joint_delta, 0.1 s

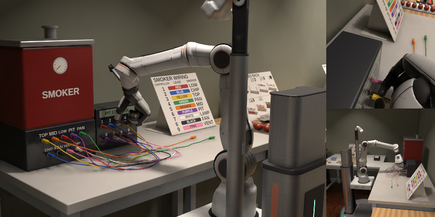R joints -14 0 104 -52 76 105, 620 38 99, 43 24 -87, -1 -96 -27, 0, tips 24 51 155, 26 78 157, 9 64 91, -15 61 81, -31 59 74. Torso joints 350. Base. Camera -844 1197 522, 71 -68 -18, -69 -72 0

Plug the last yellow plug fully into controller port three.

R501505495499500501500t501504498i501496498m500500500r500500500l501500500 B500500500
